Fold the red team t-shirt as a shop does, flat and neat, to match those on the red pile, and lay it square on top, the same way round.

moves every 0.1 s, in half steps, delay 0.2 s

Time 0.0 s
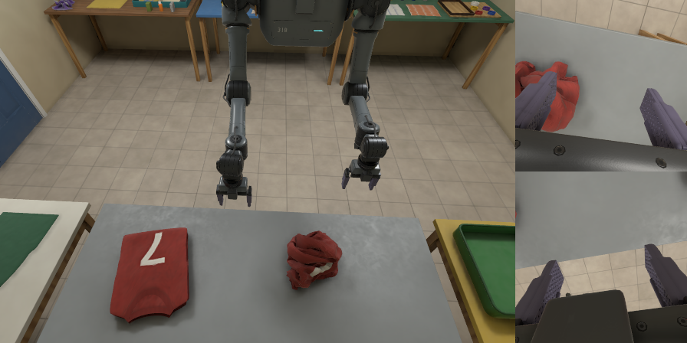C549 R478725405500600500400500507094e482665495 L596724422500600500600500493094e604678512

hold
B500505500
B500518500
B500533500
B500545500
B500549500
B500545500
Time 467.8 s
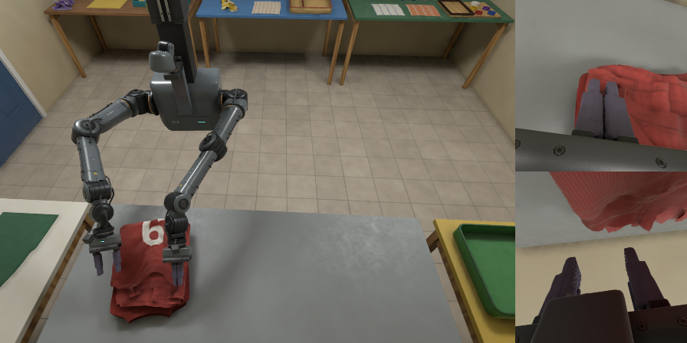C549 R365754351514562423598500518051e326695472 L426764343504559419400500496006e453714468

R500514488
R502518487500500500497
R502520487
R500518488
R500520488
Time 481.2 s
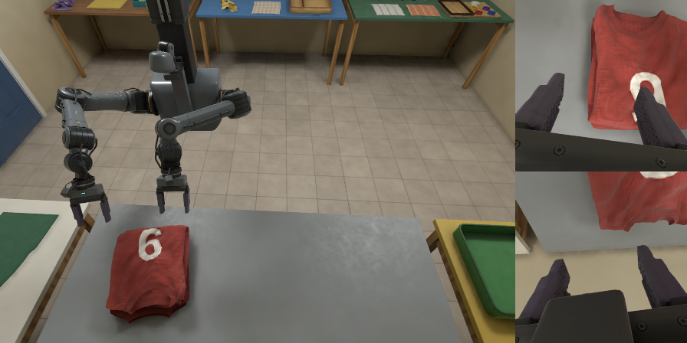C549 R357719381510581442598500518079e317668488 L425719392500581441400500499078e480667479

R520534509493502500500 L474534506493498500500e487502498
R525544511490502499486 L468544505490496499500e485512490
R528550511490502499500 L470550504490496499486e483516487
R522550510492502498493 L472550503490496499478
R520550509491502496500 L477550504490496499500
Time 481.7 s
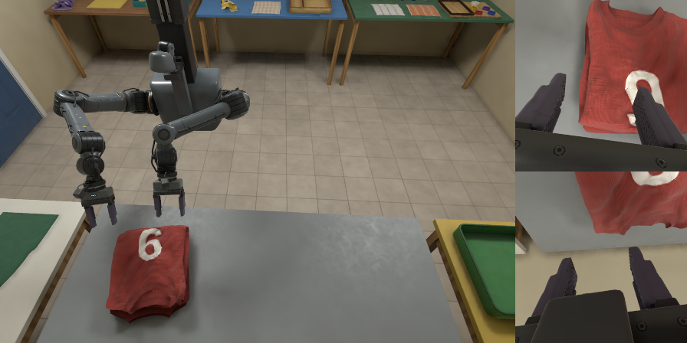C549 R362729384510577436599501516061e312672488 L418728393502577436400500497062e476668478

R516550507489502497492 L480550505490496499492
R510552506490502499500 L486550504491496501500
R508552505490502499496 L492552502491498501497
R502552503492500498500e486524497 L497552502490500499500
R500556504492500498496e489522497 L499554503492500498496
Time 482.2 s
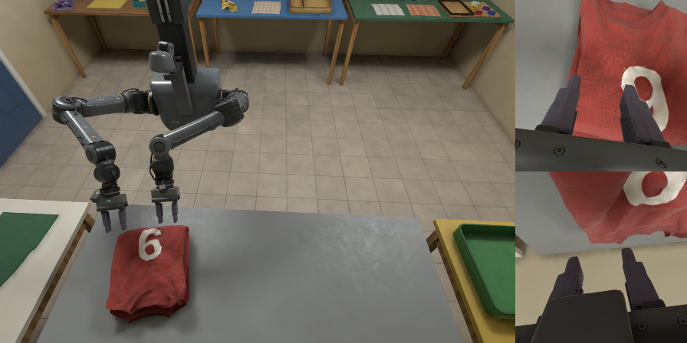C549 R366743386510570429599500514042e308679487 L413743394505571429400500493042e473674474

R499556503492500498500 L499556503493500500500
R498556501495500499500 L499556503494500501500
R500554500495500499500 L501556502496500500500
R500554500496500500500 L500552500496500500500e489522490
R500546500 L500546500497500499500
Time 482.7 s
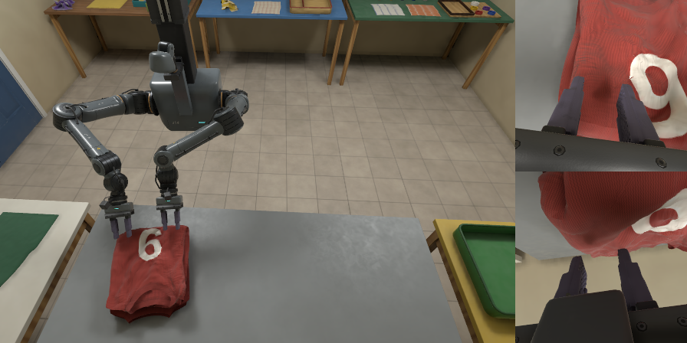C549 R366758386511565425599500514038e305687485 L413758394505566425400500493038e471682471

R503530501499498498497 L500532500499500498497
R500516500499500498496 L500516500500500500500
R498506501500500500508 L500504500
hold
hold
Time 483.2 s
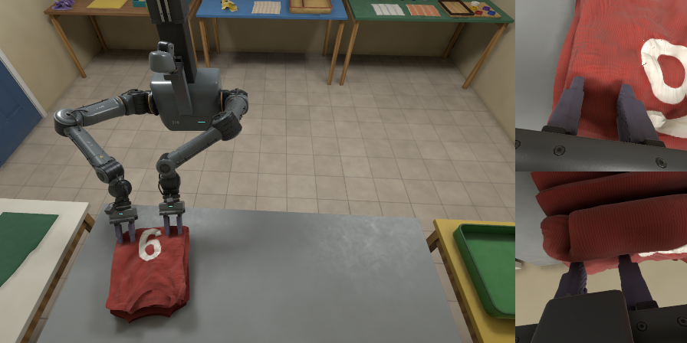C549 R366766386511564424599500514034e305691484 L412766394505565424400500493036e470685470

hold
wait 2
R502502499 L500502500
R502504499 L500504500
R500508500 L500508500
R498510501 L500510500
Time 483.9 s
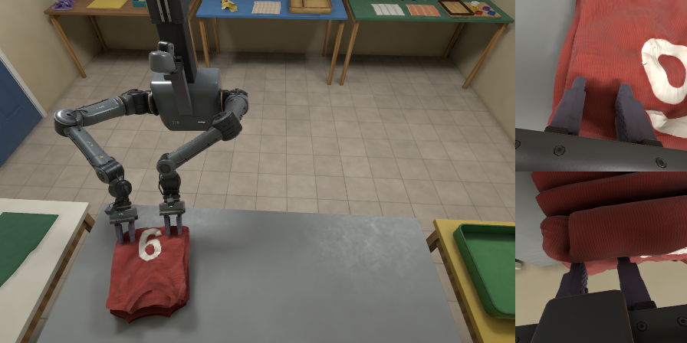C549 R366766386511564424599500515036e305691484 L413766394505565424400500493036e470686470

R500510500 L500510500
R500510500 L500510500
R500512500 L500512500
R500512500 L500512500
R500508500 L500508500500498500500
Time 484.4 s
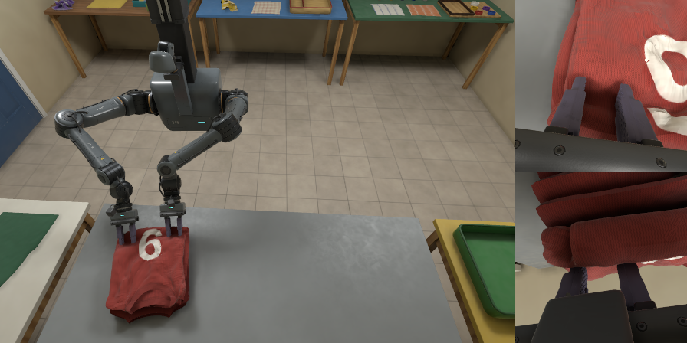C549 R366769386511564424599500515036e305692483 L413769394505565424400500493035e470687469

R500506500 L500506500
hold
L500502500
hold
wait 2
R498494501 L500494500
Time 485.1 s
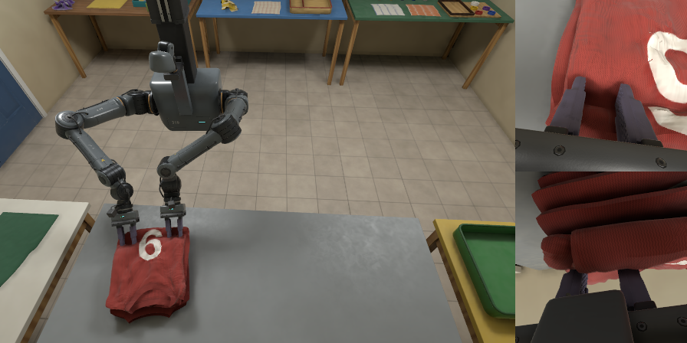C549 R366770386511564424599500515036e305693483 L413770394506565424400500492035e469688469

R498486501 L500486500
R501478502501500502500 L501478502
R501474502 L501472502497500499500
R500470504 L501470502
R500470507e498482508 L499472505
R499472510e497478511 L496472509
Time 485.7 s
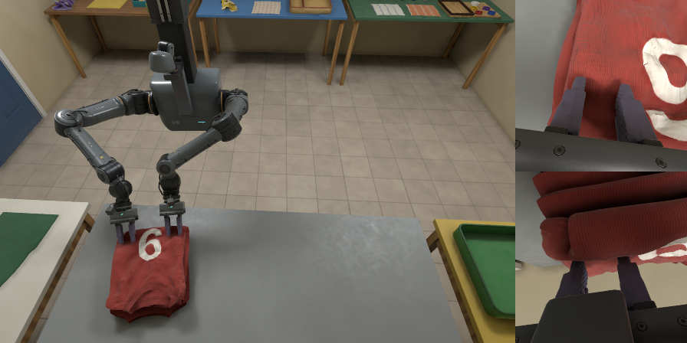C549 R366765387511565424599501515036e305690484 L413765395506564423400500492035e470685470

R497474511 L498474513
R497480511 L498480513
R499484510 L498484508
L500492504
hold
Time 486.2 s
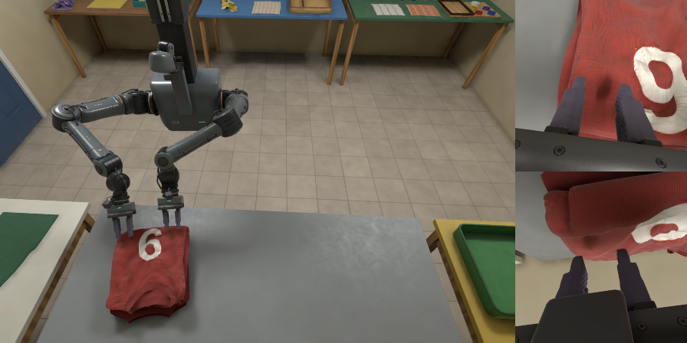C549 R366758390511565424599501515036e303686487 L412758397506564423400500492035e471681471

hold
R501504502 L500504500
R499508503 L498508501
R499512503497500499500 L498512501
R500514504 L498514501498502501500
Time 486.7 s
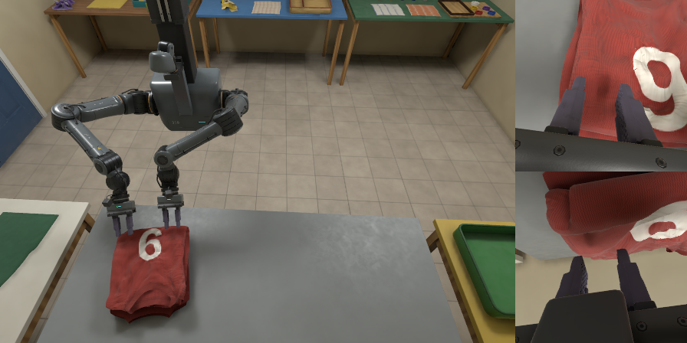C549 R366758390511565424599501515036e303686487 L412758398506564423400500492035e471681471

R500516507497500499500 L499516503
R500516504 L501516502497500499500
R499518503497500499500 L500516500
R498518504 L498518501e490504499
R498516504497500499500 L499518503
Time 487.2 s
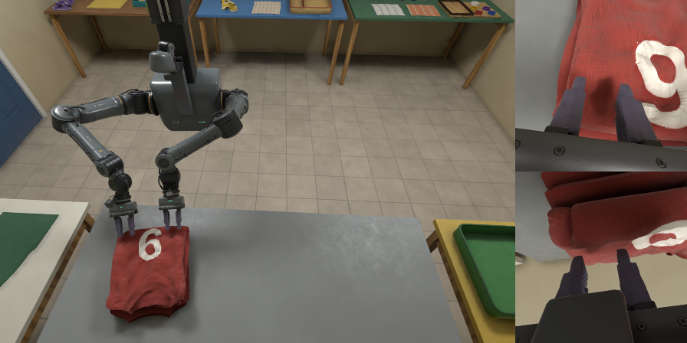C549 R366763391511562423599500515036e302689487 L412763398506562422400500493035e470684470

R499516503 L499516503498500501500
R501518502 L500516500
R501516502e496516498 L500516500
R500516500e493522497 L500518500
R498518501e493524497 L501518502
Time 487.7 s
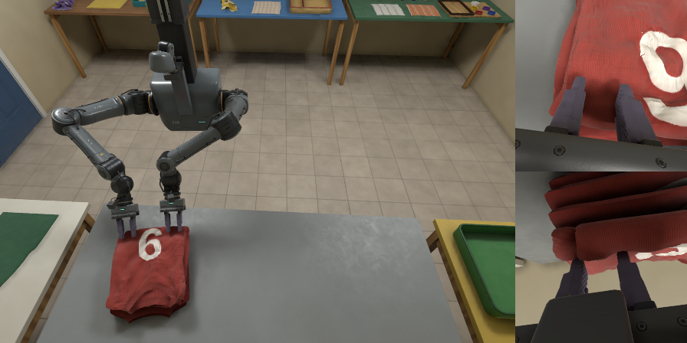C549 R366767392511561422599500515036e301692486 L412767398505562422400500493035e469686470

R499514503 L501514502
R501510502 L500510500
R500506500
L500502500
hold
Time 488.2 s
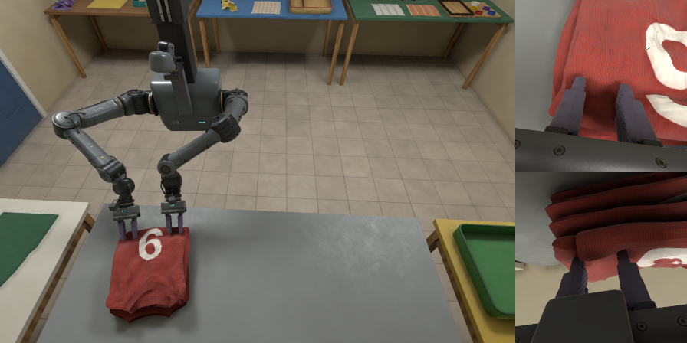C549 R366770392512561422599500515036e300696486 L412770398505562422400500493035e469688469

hold
R501492502 L500492500
R500484500 L500482500
R499474498 L500474500
R499468498 L501470502499500498500
R501470497 L501472502
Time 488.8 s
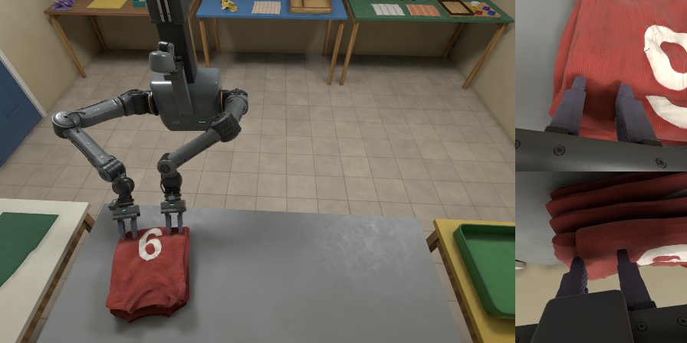C549 R365768392512562422599500515036e300694487 L412768399505562422400500493035e469686470

R501476497 L500476500
R500480493 L501480495
R500480484497502499500 L500482488
R502482476 L501484483
R503484470497500499500 L501486478
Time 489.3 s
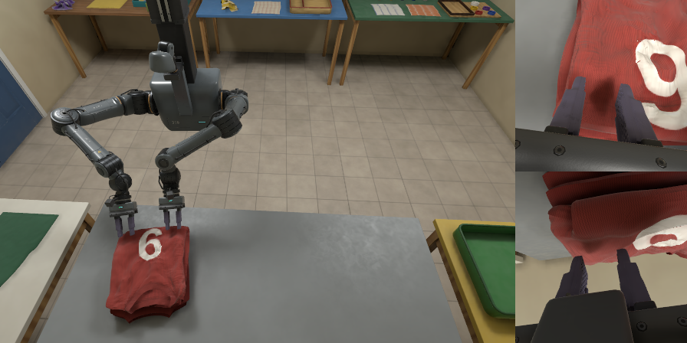C549 R365761391511561422599500514036e300692487 L412761398506561421400500493035e470683471

R503486466 L503488473
R502488464 L503490473
R502492464497500499500e519494489 L504494475
R503496466e518500487 L503496477
R504500467e518504487 L502500480
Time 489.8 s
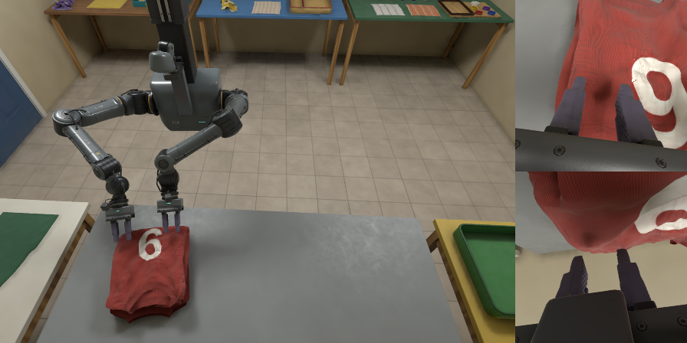C549 R366757382511560421599500514036e304691484 L413758391506561421400500493035e470683471

R505504469 L502504480
R505510469 L502510480
R505512469 L503512482
R504516472 L504516484
R504520479 L502516487
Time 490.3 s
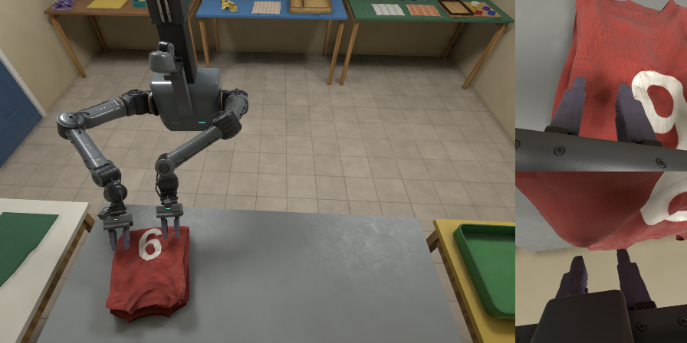C549 R367758373512559420599500514036e310693480 L413759386506562421400500493035e469685470

R502522487 L502520492
R501526495 L501522495
R501530497 L499524498e492508498
R500530500 L500524500
R498526501 L500520500
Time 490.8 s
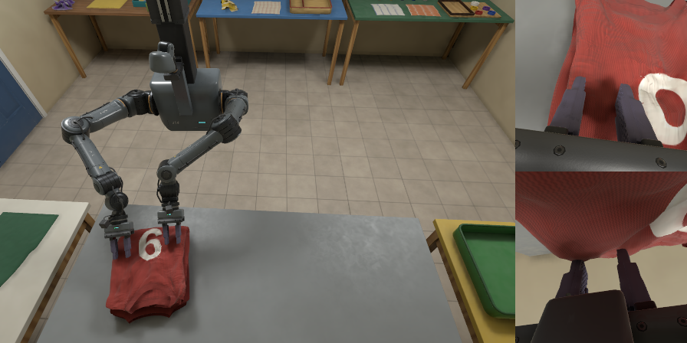C549 R368764368512559420599500514036e313697477 L414764383506561421400500493035e468689469

R500518500 L500514500
L500506500
L500502500
hold
R498502501
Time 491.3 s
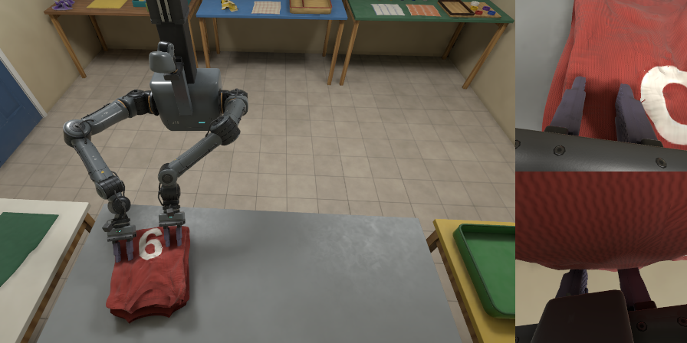C549 R368769368512559420599500514036e313700477 L414768383506561421400500493035e468690468

hold
hold
hold
R501502502
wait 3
R501486502 L501488502500500500503
R500468504500500500505 L502472503500498500505
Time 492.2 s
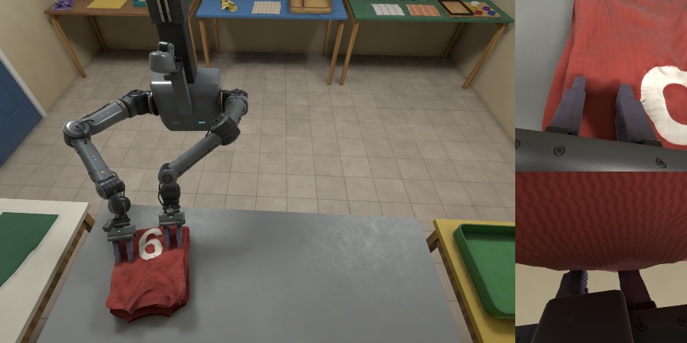C549 R368770369512559420599500514036e313700477 L414768383506561421400500493035e468690468

R498450508 L500456504
R496438509498498501509e490462515 L500446507500500500510
R495434512 L501440509500502500500
R495438515503500501509 L503444512502502499506
R494442517503498501500 L504444514503502501500
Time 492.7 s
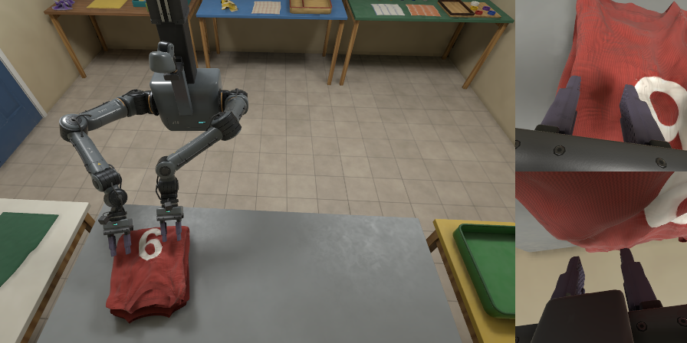C549 R367756371512558420599500515045e310692480 L414756384506561421400500493045e470683471

R491440517503498501507 L506444515501504502507
R489442521503498501500 L509444518500504500500
R487442522502498499506 L510444520502504499506e521460520
R482442525503498501500 L511444522503504501500e525460522
R480442526503498501507 L514446524502504499507
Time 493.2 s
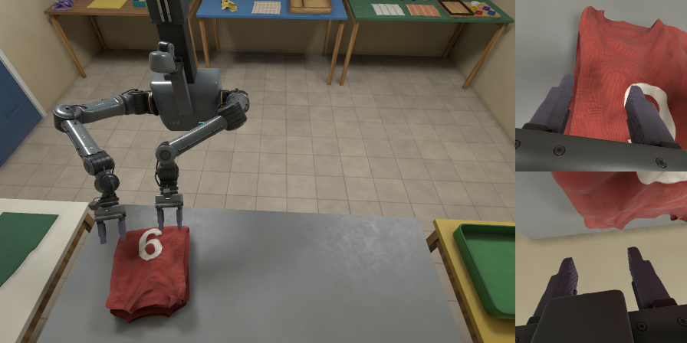C549 R364739377513560421599500517065e305684486 L416740389503562422400500496064e476674475

R479444527503498501500 L518446526500504500500
R478446529503498501506 L517444529500504500506
R474446531503498501500 L520446530502504499500
R473448532503498501507e479476536 L521446532503504501507
R470448532503498501500 L525446534503506501500
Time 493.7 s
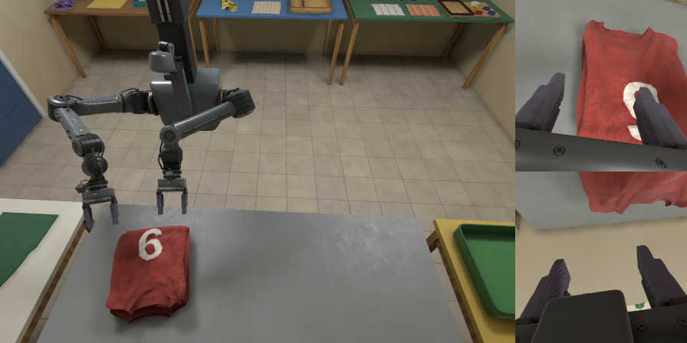C549 R358724385515562423598500519078e299679494 L421725397500563422400500500077e485665481

R469450535503498501506 L526448536502506499506
R467450538503498501500 L528448539
R465452539503498501503 L526450540500504500504e538474536
R470462532 L524460532e533478532
R478476522500498500500 L518472522503502501500
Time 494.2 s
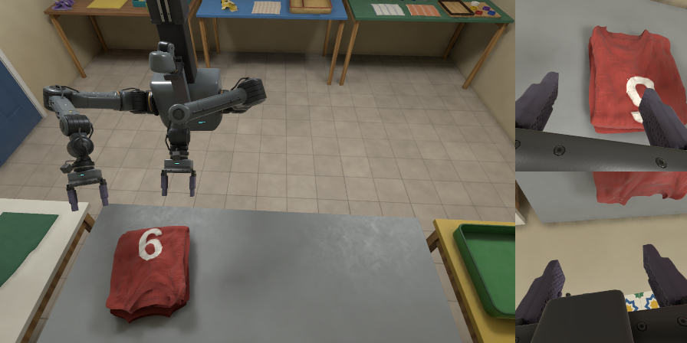C549 R349709395516564425598500521094e293674505 L428710407496564423400500505094e497658490

R490488511 L509486511
hold
R500498500
hold
L500500500
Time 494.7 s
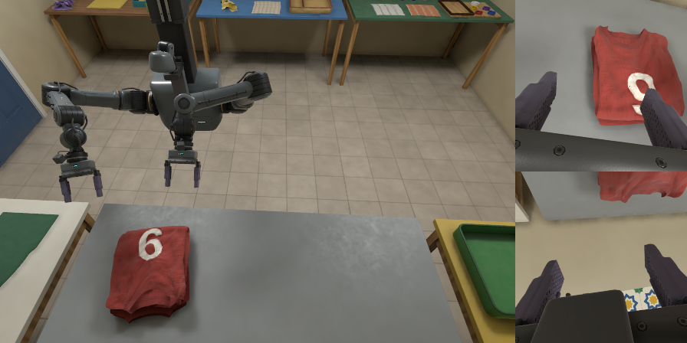C549 R347706398516564425598500522094e290674508 L430706410495565424400500506094e500656493

hold
hold
R501498497
hold
R500500500
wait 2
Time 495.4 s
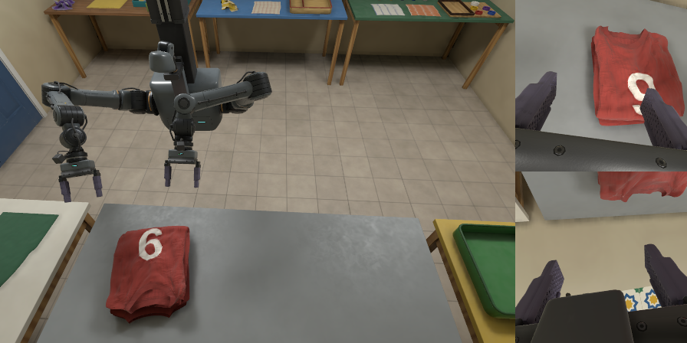C549 R347706398516564425598500522094e291674508 L430706410495565424400500506094e500656493

hold
hold
hold
hold
hold
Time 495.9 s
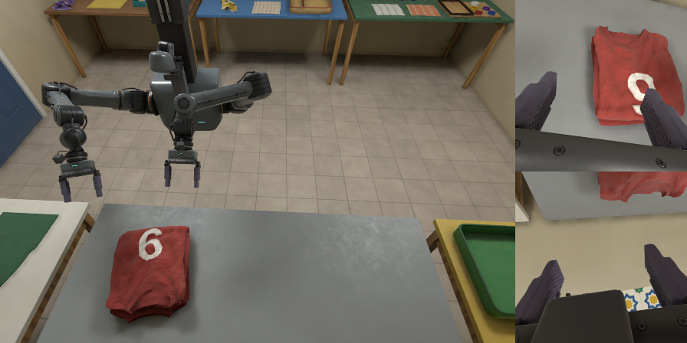C549 R347706398516564425598500522094e291674508 L430706410495565424400500506094e500656493

hold
hold
hold
hold
hold
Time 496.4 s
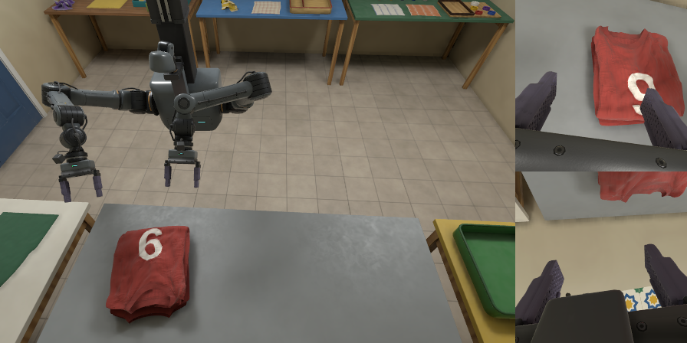C549 R346706398516564425598500522094e291674508 L430706410495565424400500506094e500656493

done
